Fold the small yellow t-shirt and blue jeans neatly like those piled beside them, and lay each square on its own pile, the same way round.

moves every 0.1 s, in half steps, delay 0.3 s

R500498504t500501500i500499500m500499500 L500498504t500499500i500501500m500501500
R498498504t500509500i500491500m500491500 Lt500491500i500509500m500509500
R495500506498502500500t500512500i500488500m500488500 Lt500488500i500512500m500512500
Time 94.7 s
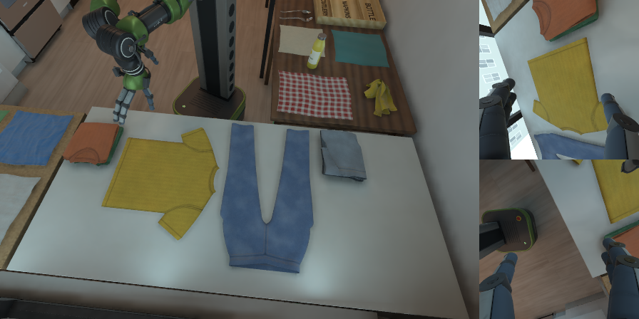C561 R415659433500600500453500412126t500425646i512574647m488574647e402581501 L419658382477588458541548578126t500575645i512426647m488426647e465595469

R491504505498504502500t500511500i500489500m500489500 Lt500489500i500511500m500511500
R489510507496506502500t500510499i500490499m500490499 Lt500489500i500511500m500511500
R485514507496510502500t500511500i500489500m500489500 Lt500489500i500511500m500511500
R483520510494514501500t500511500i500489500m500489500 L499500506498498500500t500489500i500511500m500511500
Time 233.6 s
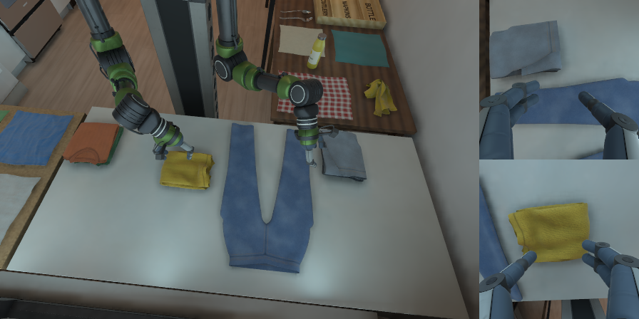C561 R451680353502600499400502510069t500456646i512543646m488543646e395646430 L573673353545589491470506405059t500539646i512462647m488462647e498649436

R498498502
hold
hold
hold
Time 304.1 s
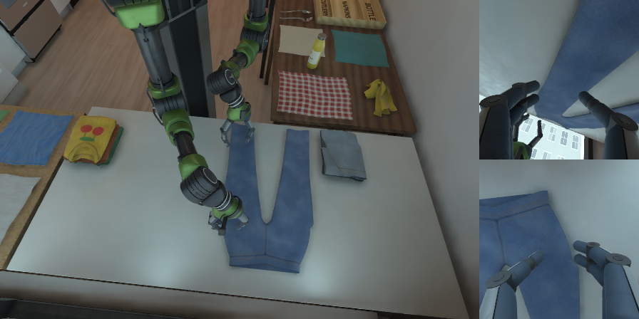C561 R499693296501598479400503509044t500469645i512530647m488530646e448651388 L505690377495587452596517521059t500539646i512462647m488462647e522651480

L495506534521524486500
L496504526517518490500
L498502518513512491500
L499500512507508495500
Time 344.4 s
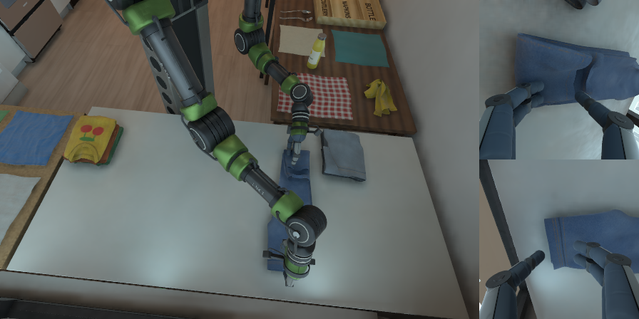C561 R544691268501600505509495599044t500469645i512530647m488530647e486631347 L561698365496588453492453412047t500533646i512469647m488469647e516651478

hold
hold
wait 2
L500498500
L500498498
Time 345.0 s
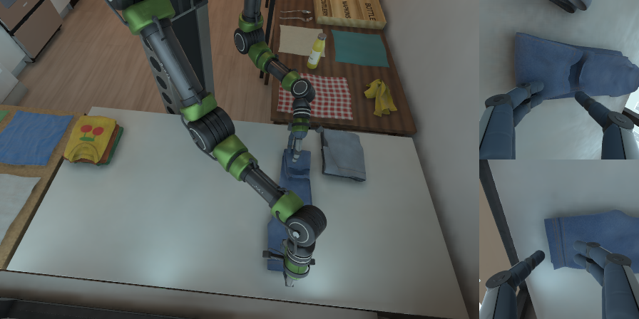C561 R544691268501600505509495599044t500469645i512530647m488530647e486631347 L561694365496588453492453412048t500533646i512468647m488468647e516651478

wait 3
L500486502502500500500t500499500i500501500m500501500
L504470502506500501500t500495499i500503499m500504499
L508454501508500501500t500498500i500502500m500502500
L512448499510500499500t500495499i500504499m500504499
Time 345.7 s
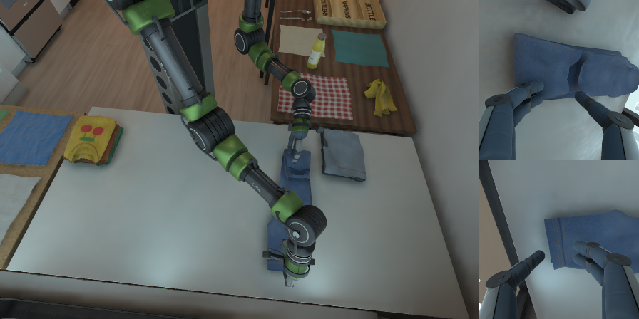C561 R544691268501600505509495599044t500469645i512530647m488530647e486631347 L561694364496588453492453412048t500533646i512468647m488468647e516651478

L518444498510500499500t500501500i500500501m500500501
L522446498512500499500
L530450499512500499500i500499500m500499500
L538456500514500499500
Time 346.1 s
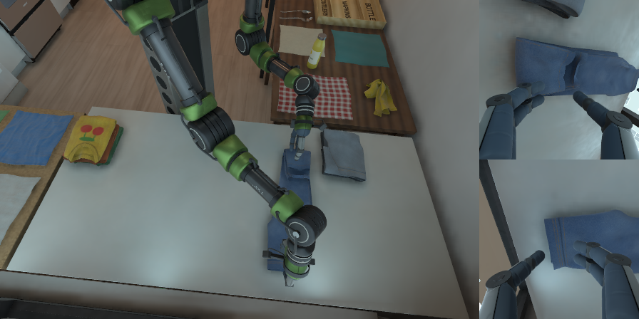C561 R544691268501600505509495599044t500469645i512530647m488530647e486631347 L562688364496590457492457410042t500530645i512470646m488470646e518651476

L550462505514500499500
L564464508514500499500
L575468511512500499500
L587470514512500497500
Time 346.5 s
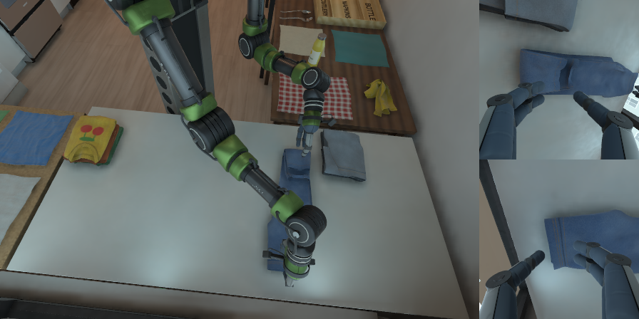C561 R544691268501600505509495599044t500469645i512530647m488530647e486631347 L567679364496593463492463407043t500531645i512470647m488470647e522651470

L597474519514500497500
L600476521514500497500
L600478521514500499500
L598480521512500499500
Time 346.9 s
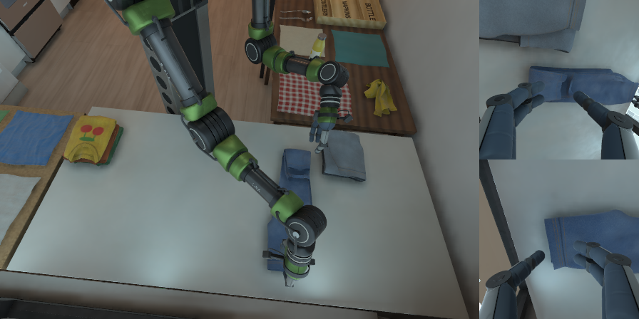C561 R544691268501600505509495599044t500469645i512530647m488530647e486631347 L579674365497595470492470405043t500531645i512470646m488470646e529650462

L594482523512500499500
R498502502 L590484523510500499500
R498504502 L588486524508500499500
R500508500 L586486524508500499500
